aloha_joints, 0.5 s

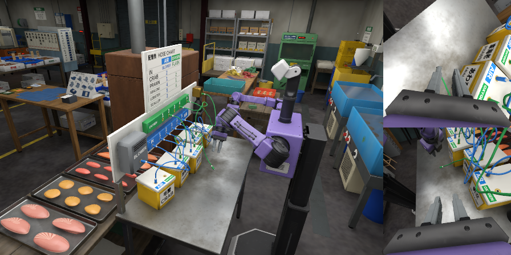R joints 106 95 75 98 107 101 -115, 427 -388 228, 8 76 -64, 100 -9 1, 28. L joints 115 -18 56 74 -19 -117 57, 422 -36 144, -1 57 -82, 85 44 29, 28. Torso joints 795. Base. Camera 103 1255 929, 32 -84 -43, -93 -37 3
[2.010, -0.320, 0.979, 1.285, -0.339, -2.040, 0.987, 0.29, 1.854, 1.656, 1.312, 1.717, 1.868, 1.763, -2.001, 0.30, 0.795, 0.000, 0.000, 0.000]

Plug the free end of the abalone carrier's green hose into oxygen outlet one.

[1.721, -0.337, 0.994, 1.000, -0.401, -2.027, 1.180, 0.29, 1.855, 1.656, 1.313, 1.717, 1.868, 1.766, -2.001, 0.30, 0.794, 0.000, 0.000, 0.000]
